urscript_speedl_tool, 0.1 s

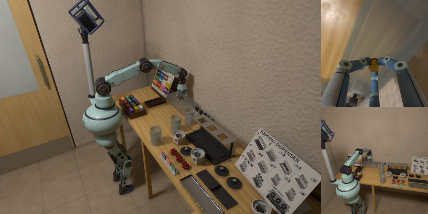R 152 1039 1832, 0 100 0, 88 1 47, 15, tips 0 -18 145, 13 8 145, -12 7 145. Base. Camera 1130, -2 53 85, 100 5 0

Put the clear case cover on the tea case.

speedl(in_tool([0.000, -0.002, -0.100, 0.00, 0.00, 0.00]), a=5)
rq_move(254)
set_thumb([0.000, 0.000, 0.000])
set_index([0.000, 0.000, 0.000])
set_middle([0.000, -0.002, 0.012])
set_base([0.000, 0.000, 0.00])
